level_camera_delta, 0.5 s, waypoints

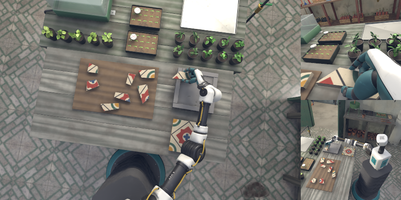R 207 1130 268, -72 68 15, 20 -1 98, 25, tips 15 19 124, 15 72 125, 6 46 62, -10 42 56, -22 42 51. Base. Camera 2042, 0 99 10, 100 0 0

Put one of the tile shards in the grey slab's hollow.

R500499500500500500485t501518496i502482496m500500500r500499500l500500500 B450429499
